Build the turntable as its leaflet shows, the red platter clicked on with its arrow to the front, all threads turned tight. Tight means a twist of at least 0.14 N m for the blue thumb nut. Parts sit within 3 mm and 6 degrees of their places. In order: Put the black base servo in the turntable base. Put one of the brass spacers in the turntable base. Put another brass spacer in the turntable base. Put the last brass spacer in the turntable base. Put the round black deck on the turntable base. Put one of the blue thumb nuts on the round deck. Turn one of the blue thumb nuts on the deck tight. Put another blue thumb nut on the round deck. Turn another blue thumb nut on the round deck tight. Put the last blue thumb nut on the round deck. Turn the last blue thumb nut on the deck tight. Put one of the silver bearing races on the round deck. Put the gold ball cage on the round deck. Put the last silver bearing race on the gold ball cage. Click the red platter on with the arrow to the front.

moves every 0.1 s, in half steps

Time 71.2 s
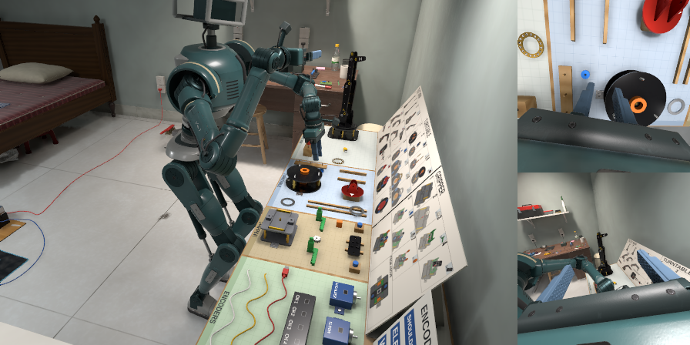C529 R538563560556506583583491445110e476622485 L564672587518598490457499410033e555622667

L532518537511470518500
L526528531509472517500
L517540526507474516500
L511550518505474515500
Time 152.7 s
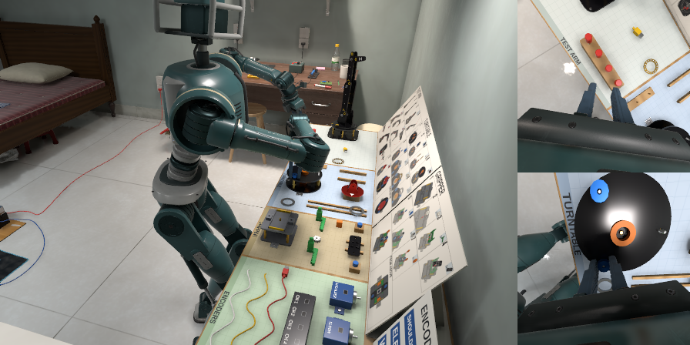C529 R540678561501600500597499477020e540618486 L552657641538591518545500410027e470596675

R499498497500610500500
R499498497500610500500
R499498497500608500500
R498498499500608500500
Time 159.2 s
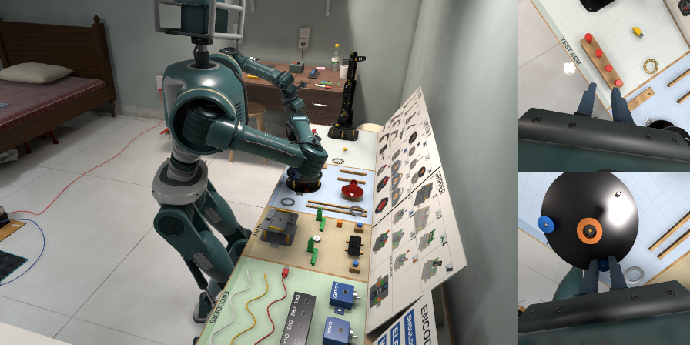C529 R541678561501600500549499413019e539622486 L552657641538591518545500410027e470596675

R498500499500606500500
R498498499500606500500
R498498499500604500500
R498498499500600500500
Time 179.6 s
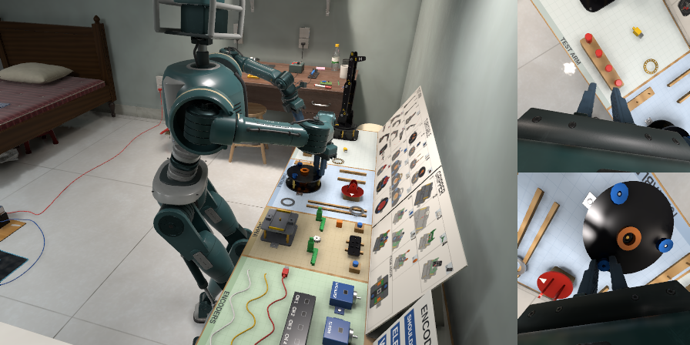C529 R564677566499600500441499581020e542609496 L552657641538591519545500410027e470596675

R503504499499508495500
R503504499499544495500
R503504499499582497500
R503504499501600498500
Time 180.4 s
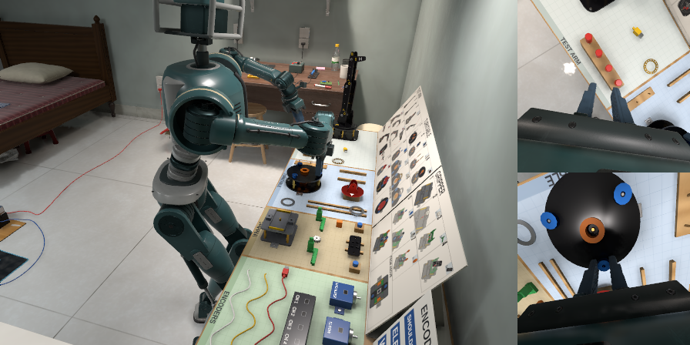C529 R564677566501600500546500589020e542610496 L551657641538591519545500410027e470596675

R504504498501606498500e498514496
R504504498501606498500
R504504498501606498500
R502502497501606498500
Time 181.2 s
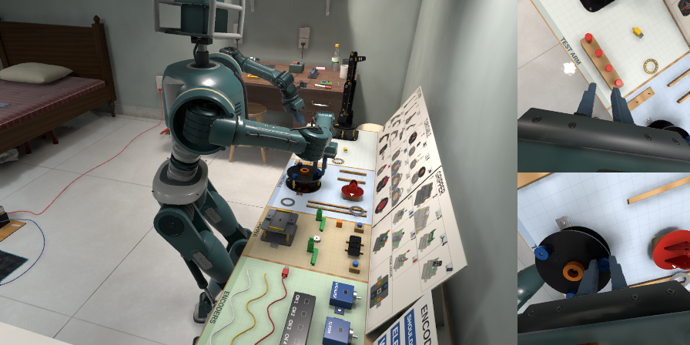C529 R564677566501600500588499453020e541614495 L552657641538591518545500410027e470596675

R501502498500604500500
R501502498501604498500
R501502498501604498500
R501502498500602500500
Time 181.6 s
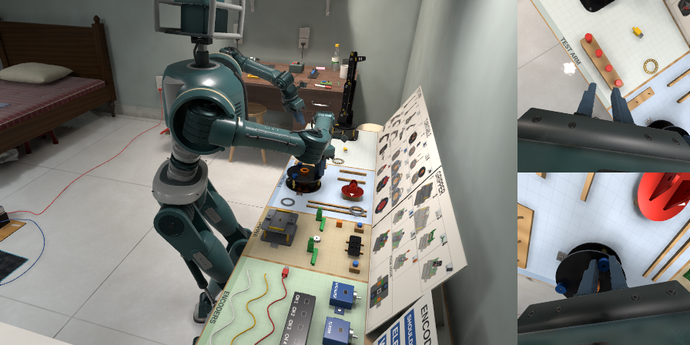C529 R564677566501600500528500404020e540616495 L552657641538591518545500410027e470596675

R501502498500604500500e495520501
R501502498500604500500
R501502498500604500500
R500502500501604498500
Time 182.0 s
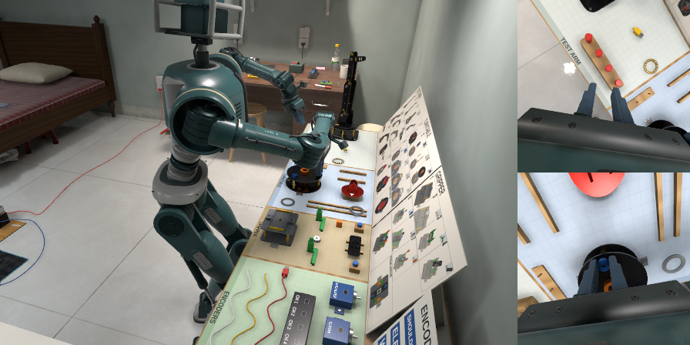C529 R564677566501600500452500412020e539620495 L552657641538591518545500410027e470596675

R502502501501602498500
R502502501501604498500
R502502501501598498500
R502502501503570499500
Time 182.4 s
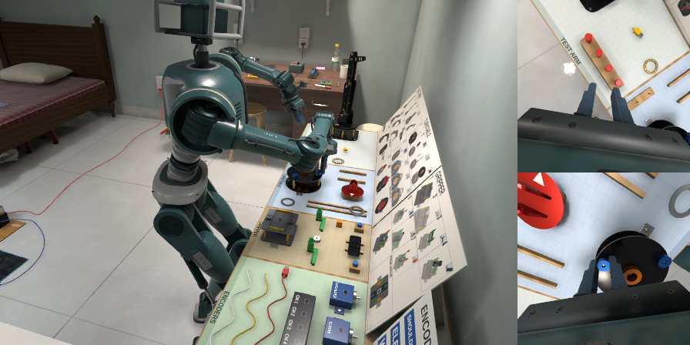C529 R564678566501600499404501471020e538623496 L552657641538591519545500410027e470596675

R502502501501530498510
R502502501500470500507
R502500501500418500500
R500498500500394500500
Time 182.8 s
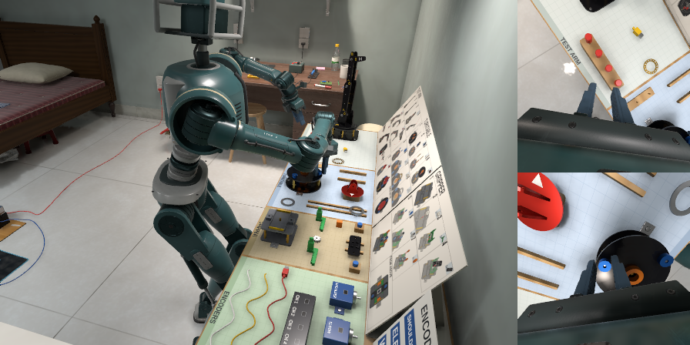C529 R564678566501600499410501455027e538622495 L552657641538591519545500410027e470596675

R497500501500390500500
R499500502500390500500
R500500500499390502500
R500500500499390502500
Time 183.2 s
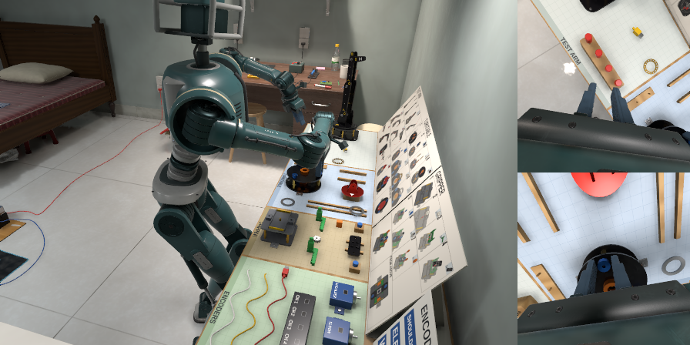C529 R564678566501600500473500404027e539619495 L552657641538591519545500410027e470596675

R500500500500390500500
R500500500500392500500
R500498500500392500500
R500500500500390500500
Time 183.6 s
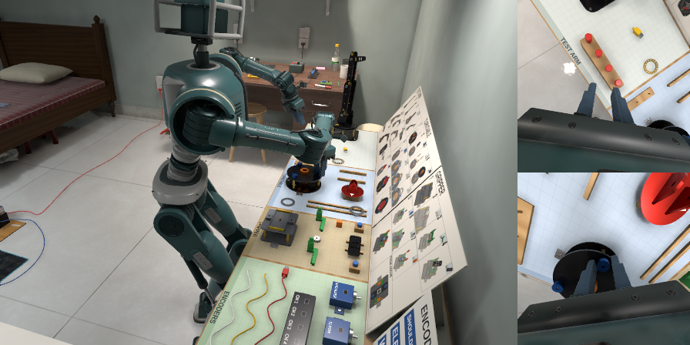C529 R564678566501600500552499415027e540616495 L552657641538591519545500410027e470596675

R500500500497390501500
R500500500497392501500
R500500500500390500500
R500500500500390500500
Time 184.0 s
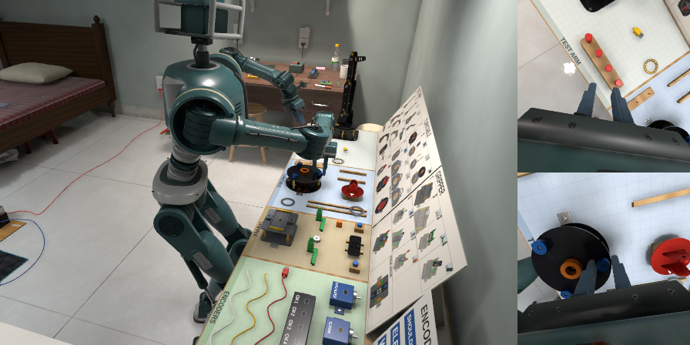C529 R564678566502600500598498482027e541613495 L552657641538591519545500410027e470596675

R500500500499390502500
R500500500499390502500
R500500500499390502500
R500500500500392500500
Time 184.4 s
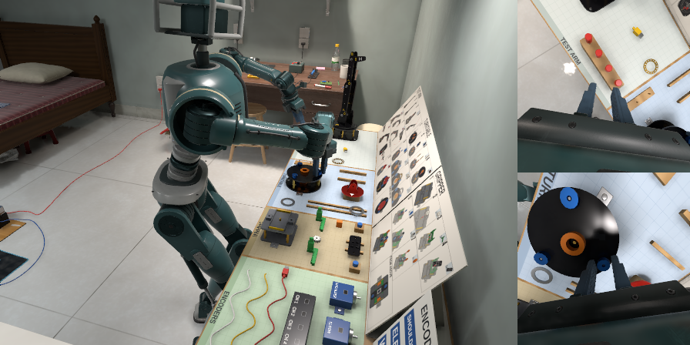C529 R564678566501600500579499561027e541611495 L552657641538591519545500410027e470596675

R500500500500392500500
R500500500499390502500
R500500500499390502500
R500500500500390500500
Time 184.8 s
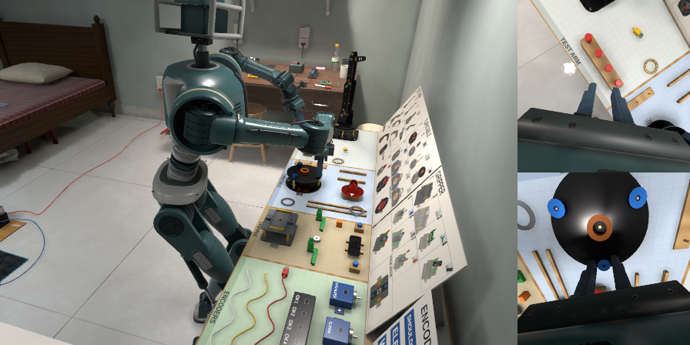C529 R564678566501600500508500600027e542609496 L552657641538591519545500410027e470596675

R500500500500392500500
R500500500497390501500
R500500500497396501483
R500500500500426500500
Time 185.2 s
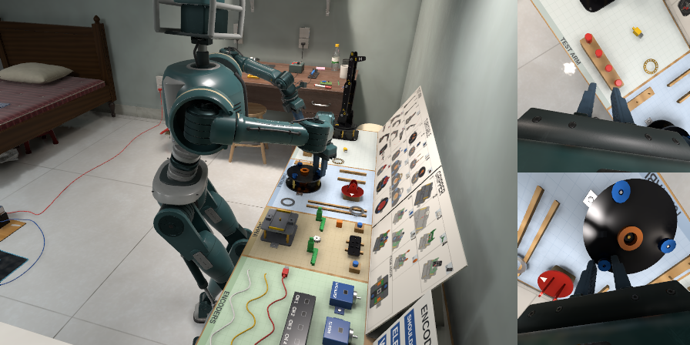C529 R564678566501600499433501575024e542608496 L552657641538591519545500410027e470596675

R500500500500462500500
R501500498500486500500
hold
hold
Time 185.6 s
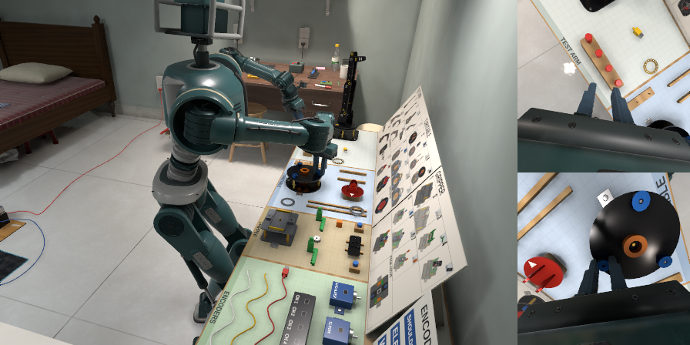C529 R564678566501600500421501561019e542608496 L552657641538591518545500410027e470596675

hold
hold
R501500498500546500500
R501500498500592500500e498514499
R501500498500608500500
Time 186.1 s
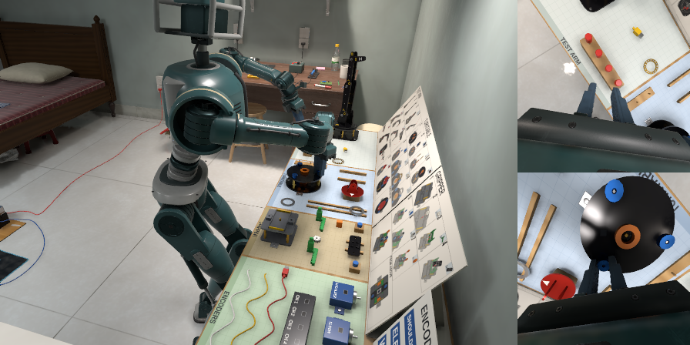C529 R564678566501600500455501589019e542609496 L552657641538591518545500410027e470596675

R501500498501610498500
R501500498501610498500
R501500498501610498500
R501500498500610500500
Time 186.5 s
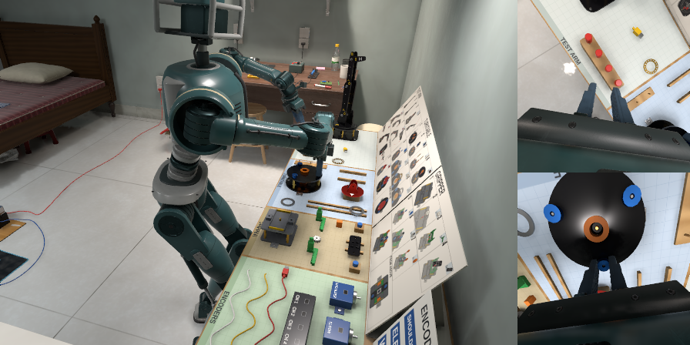C529 R564678566501600500536500593019e542611495 L552657641538591518545500410027e470596675

R501500498500610500500
R501500498501610498500
R501500498501608498500
R501500498501610498500
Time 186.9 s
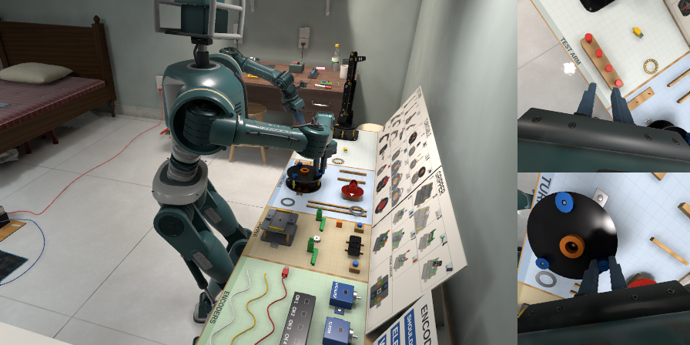C529 R564678566501600500593499537019e541612495 L552657641538591518545500410027e470596675

R501500498501610498500
R503500499501610498500
R503500499501610498500
R503500499501610498500
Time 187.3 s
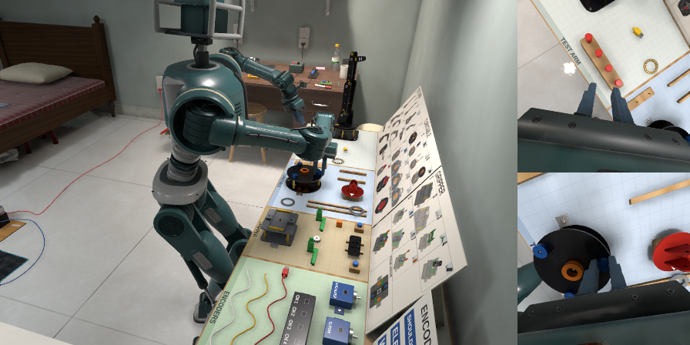C529 R564678566501600500589499455019e541614495 L552657641538591519545500410027e470596675

R503498499501608498500
R503498499501608498500
R503498499501610498500
R503498499501612498500
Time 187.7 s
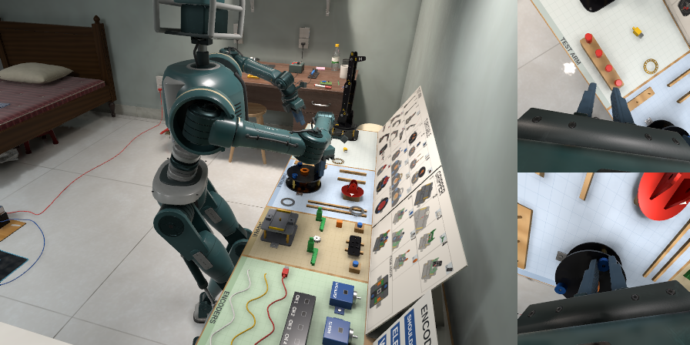C529 R564678566501600500527500404019e540616495 L552657641538591518545500410027e470596675

R503498499501610498500
R503498499501608498500
R503498499501610498500e495518501
R503498499501610498500
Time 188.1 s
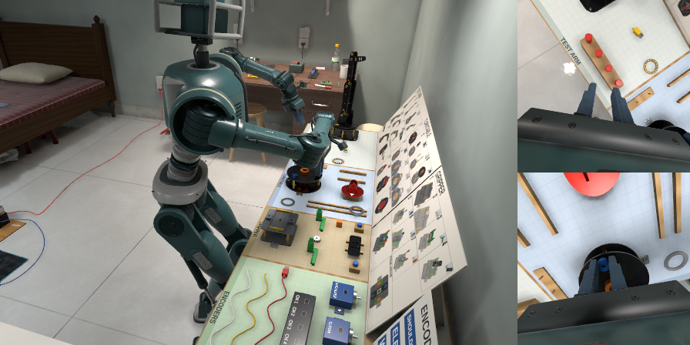C529 R564678566501600500448500415019e539619495 L552657641538591518545500410027e470596675

R503498499501610498500
R503498499501610498500
R503498499501604498500
R503498499501574498500
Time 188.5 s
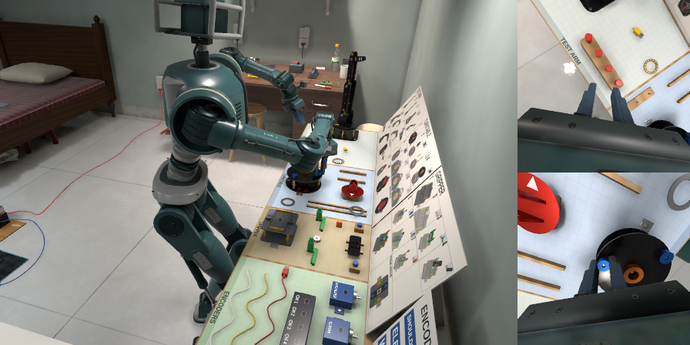C529 R564678566501600500403501476019e538623495 L552657641538591518545500410027e470596675

R503498499499532497510
R503498499498470499508
R500498500500418500500
R499500502500394500500
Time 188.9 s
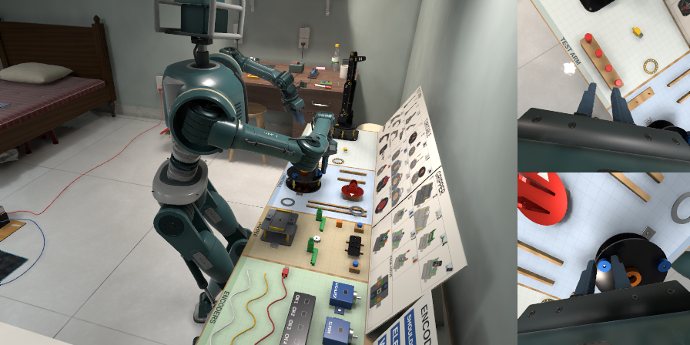C529 R564678566501600500415501447027e538622495 L552657641538591519545500410027e470596675

R500500500500388500500
R500500500499390502500
R500500500499390502500
R499500502500390500500
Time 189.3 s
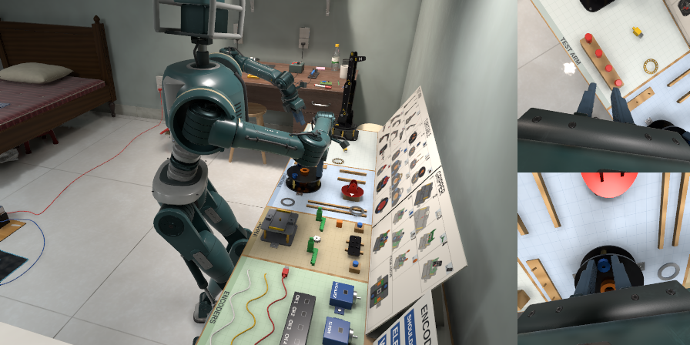C529 R564678566501600500483500401027e540618495 L552657641538591519545500410027e470596675

R500500500500390500500
R500500500500392500500
R500500500499390502500
R500500500500392500500
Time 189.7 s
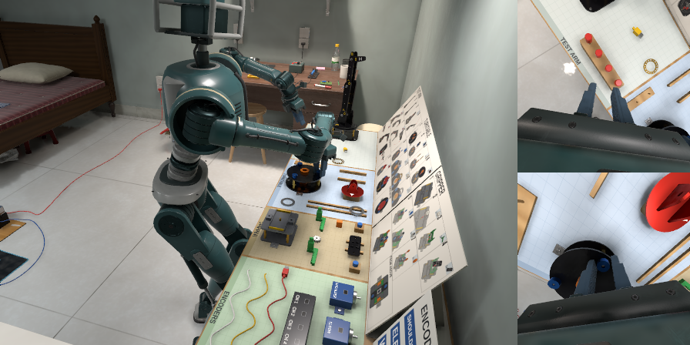C529 R564678566501600500561499421027e540615495 L552657641538591519545500410027e470596675

R500500500500390500500
R501500498498390499500
R500500500499392502500
R497500501499390502500
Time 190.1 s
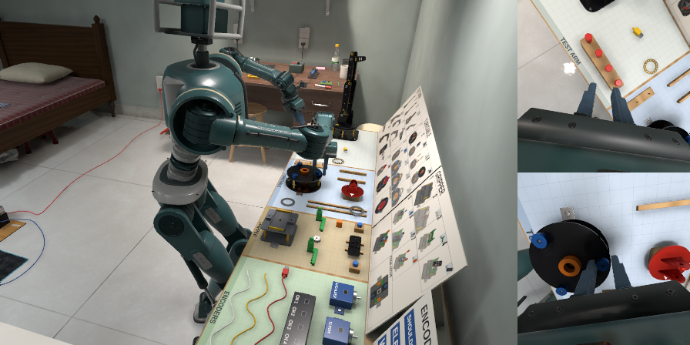C529 R564678566501600500600499492027e541613495 L552657641538591519545500410027e470596675

R500500500500390500500
R500500500500390500500
R500500500499392502500
R500498500497390501500
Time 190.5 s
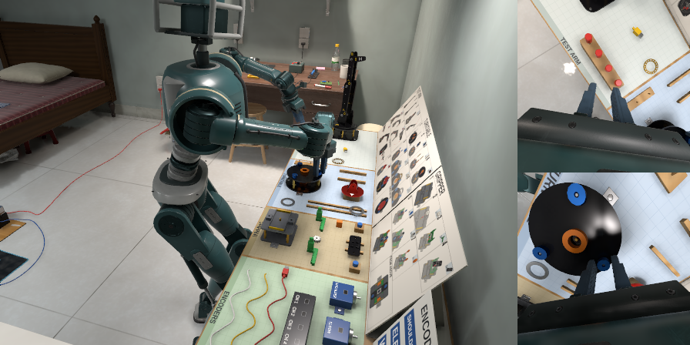C529 R564678566501600500573499568027e541611495 L552657641538591519545500410027e470596675

R500500500500390500500
R500500500500390500500
R501500498499390502500
R500500500499390502500
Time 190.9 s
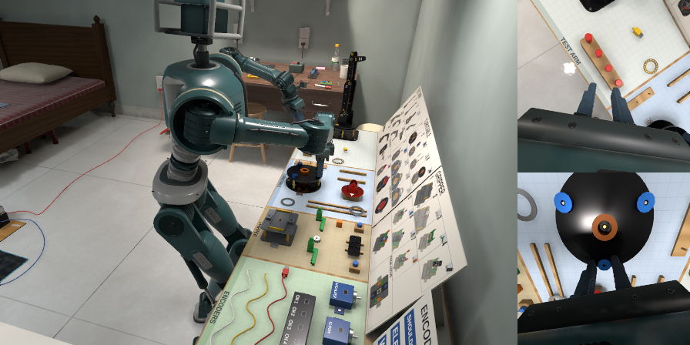C529 R564678566501600500498500600027e542609495 L552657641538591519545500410027e470596675

R499500502500392500500
R500500500500390500500
R500500500497396501483
R500500500498428499500
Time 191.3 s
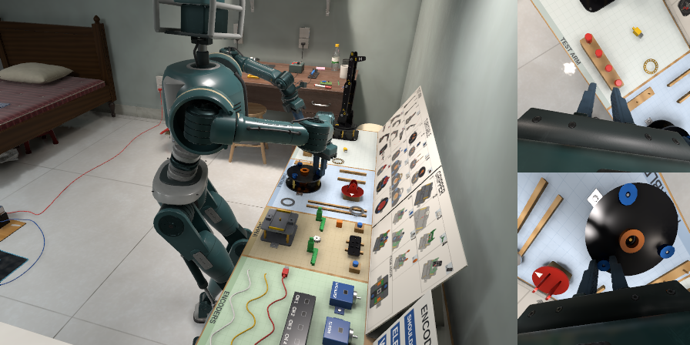C529 R564678566501600499428501570020e542608496 L552657641538591519545500410027e470596675

R501500498500462500500
R501500498500484500500
hold
hold
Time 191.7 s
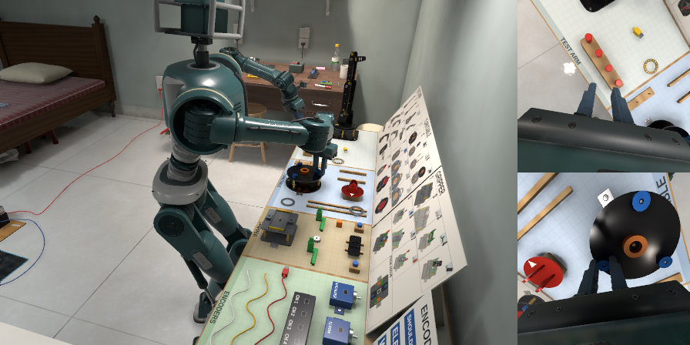C529 R564678566501600500421501561020e542608496 L552657641538591518545500410027e470596675

R501500498500548500500
R501500498500594500500e498514499
R501500498500610500500
R501500498501610498500
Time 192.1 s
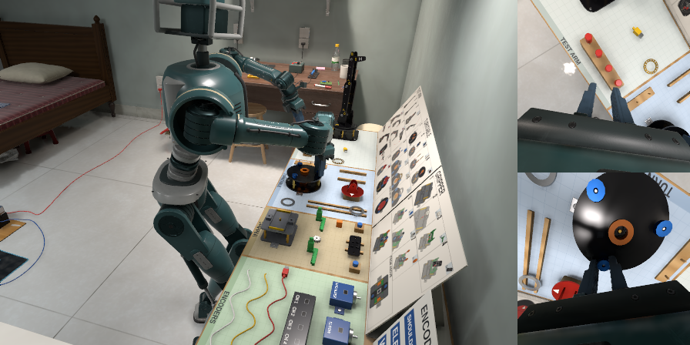C529 R564678566501600500475501597020e542610496 L552657641538591518545500410027e470596675

R501500498501608498500
R501500498501610498500
R501500498501610498500
R501500498503612499500
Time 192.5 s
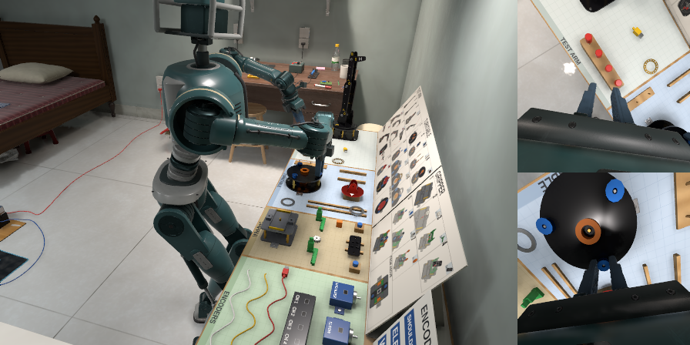C529 R564678566501600499555500584019e541611496 L552657641538591518545500410027e470596675

R501500498503610499500
R501500498501608498500
R501498498500610500500
R501498498501608498500
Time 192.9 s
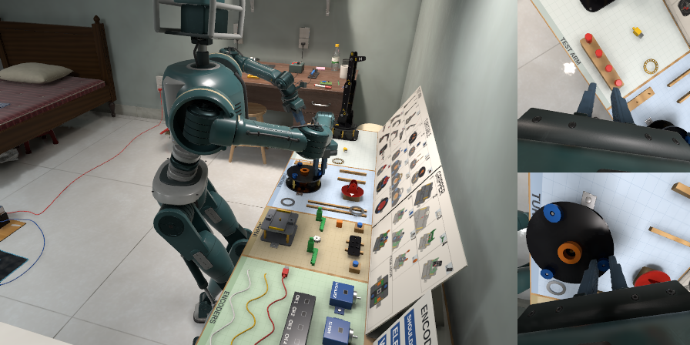C529 R564678566501600500599499516019e541613495 L552657641538591518545500410027e470596675

R503498499501610498500
R503498499501610498500
R503498499501610498500
R503498499501610498500
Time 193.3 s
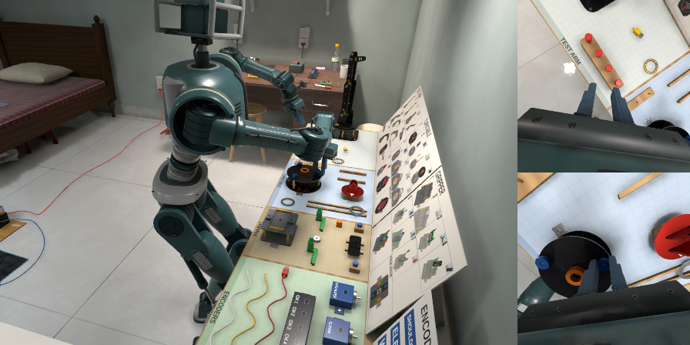C529 R564678566501600500578499438019e541614495 L552657641538591518545500410027e470596675

R503498499501608498500
R503498499501610498500
R503498499501610498500
R503498499501610498500
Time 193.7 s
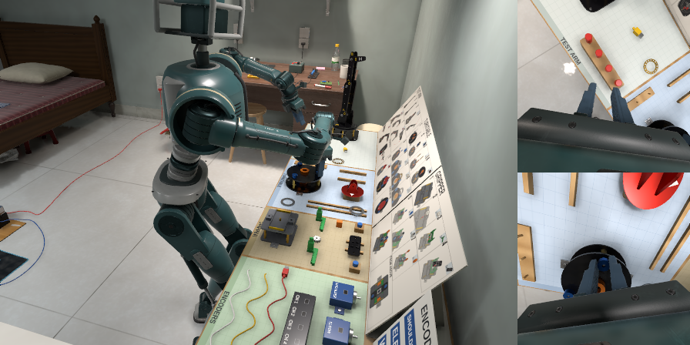C529 R564678566501600500507500400019e540617495 L552657641538591518545500410027e470596675

R503498499501610498500
R503498499501610498500
R503498499501610498500
R503498499501610498500
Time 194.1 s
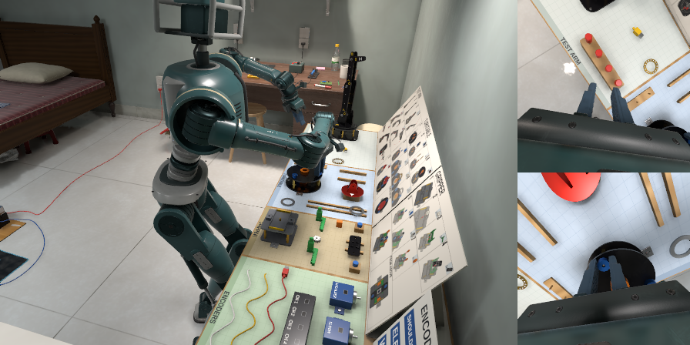C529 R564678566501600499431500428019e539619495 L552657641538591518545500410027e470596675

R503498499501610498500e493520500
R503498499501602498500
R503498499501574498500
R503498499501532498510
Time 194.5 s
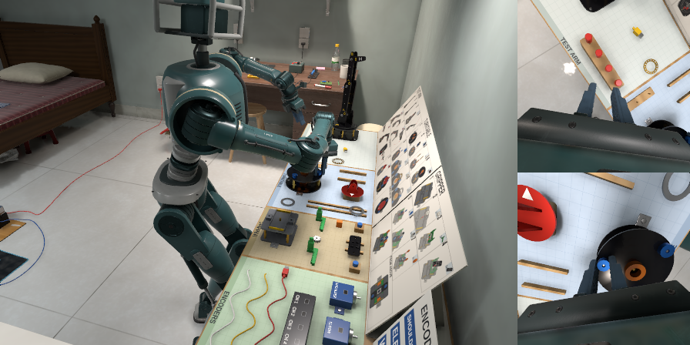C529 R564678566501600500401501483020e538623496 L552657641538591518545500410027e470596675

R503498499501470498508
R500498500500416500500
R499500502498394499500
R500500500498390499500
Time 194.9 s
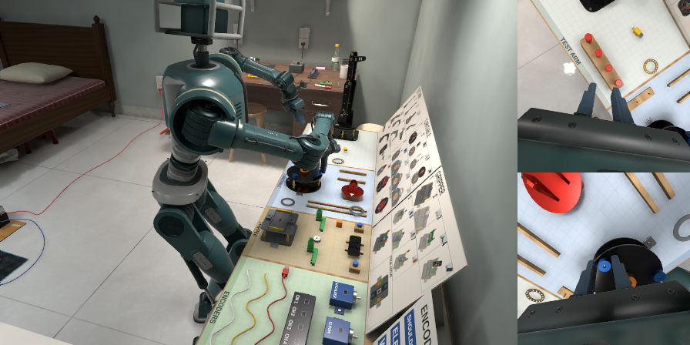C529 R564678566502600499428501430027e539621495 L552657641538591519545500410027e470596675

R498500499499390502500
R500500500499390502500
R500500500500392500500
R500500500500392500500
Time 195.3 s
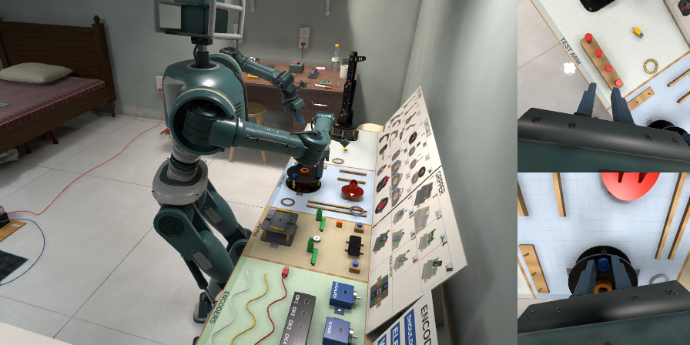C529 R564678566502600500504500400027e540617495 L552657641538591519545500410027e470596675

R500498500499392502500
R500500500499390502500
R500500500500390500500
R500500500500392500500
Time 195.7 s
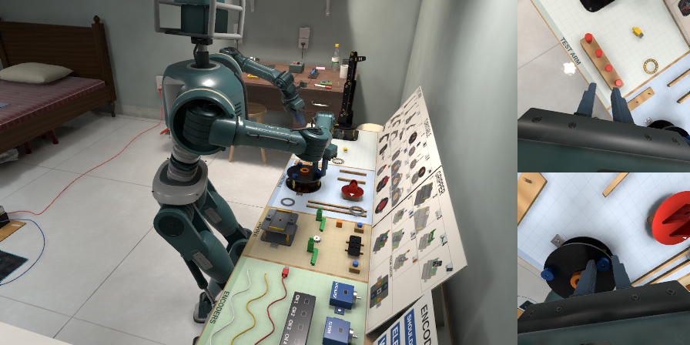C529 R564678566501600500576499435027e541614495 L552657641538591519545500410027e470596675

R500500500500390500500
R500500500500390500500
R500500500497392501500
R500500500497390501500
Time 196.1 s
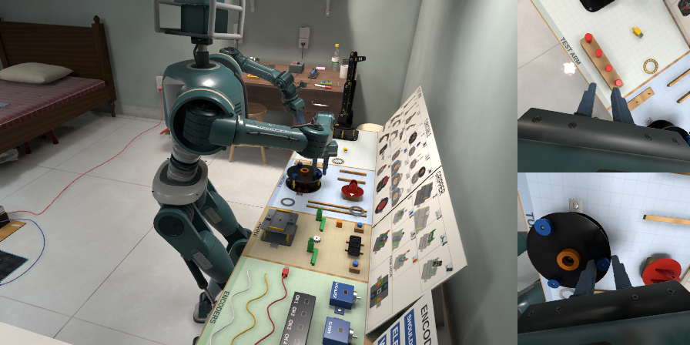C529 R564678566501600499599499513027e541612495 L552657641538591519545500410027e470596675

R500500500499390502500
R500500500500392500500
R500500500500392500500
R500500500499390502500
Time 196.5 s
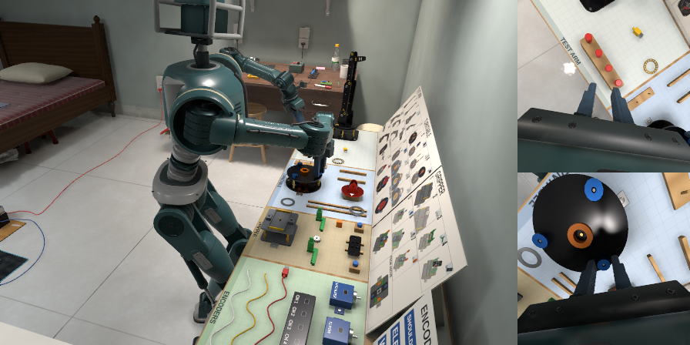C529 R564678566502600500557499582027e542610495 L552657641538591519545500410027e470596675

R500500500499390502500
R500500500499390502500
R500500500500390500500
R500500500500392500500
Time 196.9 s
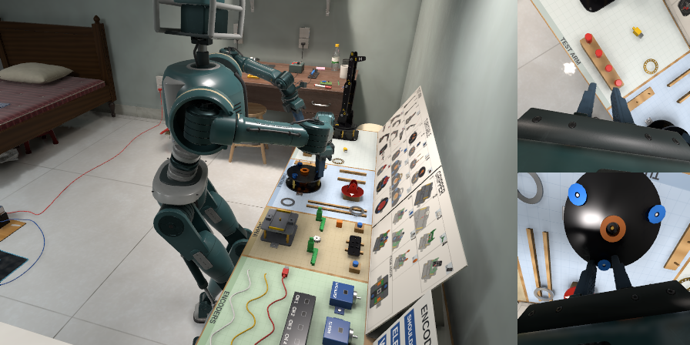C529 R564678566502600500477500597027e542609496 L552657641538591519545500410027e470596675

R500500500497392501500
R500500500497396501482
R500500500500426500500
R500500500500462500500
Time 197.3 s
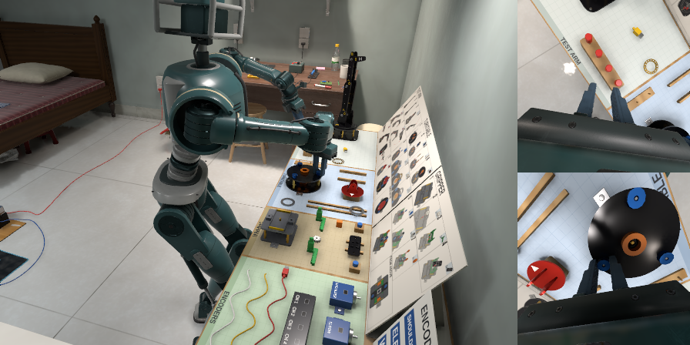C529 R564678566502600500424501564020e542608496 L552657641538591518545500410027e470596675

R501500498500486500500
R501500498500496500500
hold
hold
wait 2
